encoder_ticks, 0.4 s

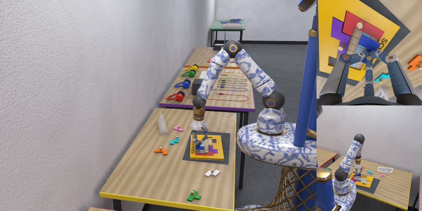R joints 18 37 27 123 -36 28 34, 442 30 59, 1 -1 -100, 100 5 1, 6, tips 0 -11 145, 9 5 146, -10 6 146. Torso joints 550. Base. Camera 269 1596 899, 23 -90 -36, -97 -24 -3
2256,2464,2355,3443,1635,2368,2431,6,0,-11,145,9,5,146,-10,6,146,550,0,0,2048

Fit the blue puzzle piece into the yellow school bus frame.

2223,2485,2316,3450,1603,2326,2462,0,0,2,139,-8,-3,135,7,-4,135,550,0,0,2048
